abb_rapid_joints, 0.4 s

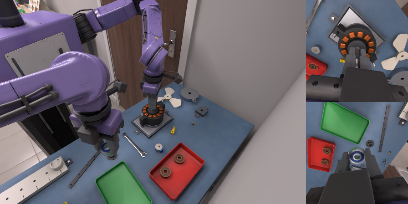R joints 113 44 79 110 72 108 -69, 454 -138 189, 0 0 -100, -99 -14 0, 35. L joints 117 39 60 110 -49 -86 -84, 463 133 105, 0 0 -100, -14 99 0, 11. Torso joints 715. Base. Camera 646 -289 544, -29 67 -68, 91 41 1
T_ROB_R: MoveAbsJ [112.6,44.5,79.1,110.2,72.2,108.3,-68.5], vmax, fine, tool0;
T_ROB_R: g_MoveTo 34.7;
T_ROB_L: MoveAbsJ [117.1,38.6,60.2,110.2,-49.0,-85.7,-83.6], vmax, fine, tool0;
T_ROB_L: g_MoveTo 10.8;
Set_torso [715.3];
Set_base [0.0,0.0,0.0];

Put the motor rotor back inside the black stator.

T_ROB_R: MoveAbsJ [112.6,44.5,79.2,110.4,72.2,108.3,-68.5], vmax, fine, tool0;
T_ROB_R: g_MoveTo 0.0;
T_ROB_L: MoveAbsJ [116.2,38.4,59.7,110.2,-50.6,-84.4,-83.7], vmax, fine, tool0;
T_ROB_L: g_MoveTo 0.0;
